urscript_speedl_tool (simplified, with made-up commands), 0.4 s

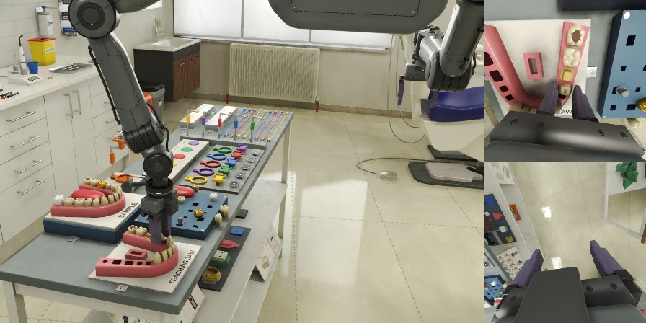R 577 385 1543, 0 100 0, 97 0 -24, 94. L -194 645 1100, -2 100 3, 44 -2 90, 30. Base. Camera 690, 1 37 93, 100 -3 0

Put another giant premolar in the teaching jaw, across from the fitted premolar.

right: speedl(in_tool([0.000, 0.000, 0.000, 0.00, 0.00, 0.00]), a=5)
right: rq_move(0)
left: speedl(in_tool([0.002, -0.002, 0.000, 0.00, 0.00, 0.00]), a=5)
left: rq_move(186)
set_base([0.000, 0.000, 0.000])
